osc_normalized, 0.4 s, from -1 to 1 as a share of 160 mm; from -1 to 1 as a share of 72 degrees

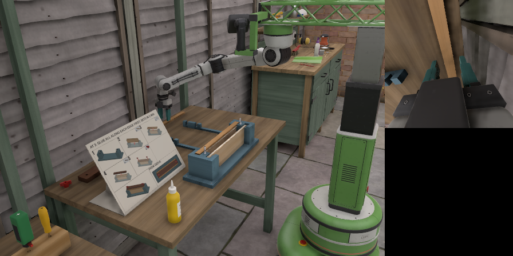R 966 132 38, 0 0 -100, 100 -3 0, 46. Base. Camera -210 1701 800, 49 -78 -39, -86 -51 -4

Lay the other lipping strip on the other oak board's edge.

[0.001, -0.005, -0.133, 0.000, 0.000, 0.000, 0.01, 0.000, 0.000, 0.000]
